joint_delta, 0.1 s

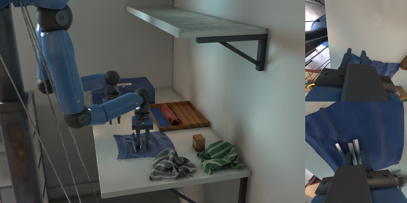R joints -25 1 95 0 -96 -49, 407 -64 22, 0 -1 -100, 96 -28 0, 29. L joints -21 -17 119 0 -102 106, 314 127 61, 0 0 -100, 100 -7 0, 30. Torso joints 746. Base. Camera 65 -1323 709, 28 89 -35, 95 -30 -1

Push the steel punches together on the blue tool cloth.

R492501500505500463489 B500500500
